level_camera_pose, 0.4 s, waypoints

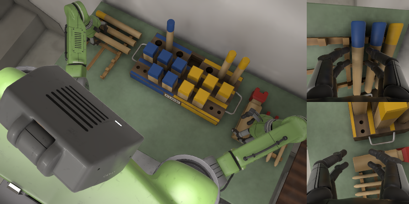R 325 1078 250, -37 90 24, 63 6 78, 52, tips 18 -34 146, 18 34 146, -18 34 146, -18 -34 146. L -274 1167 715, 14 97 22, 52 -26 82, 38, tips 19 27 147, 18 -27 147, -18 -27 147, -18 27 147. Base. Camera 1199, -1 95 31, 100 2 0
R581770312463590524563506578052t500500500i500500500m500500500r500500500 L431792429514597522552474582038t500500500i500500500m500500500r500500500 B500500500

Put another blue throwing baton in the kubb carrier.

R581770312463590524563505578051t500501500i500499500m500499500 L431792429514597522552474582022t500491500i500508500m500510500r500494500 B500499500
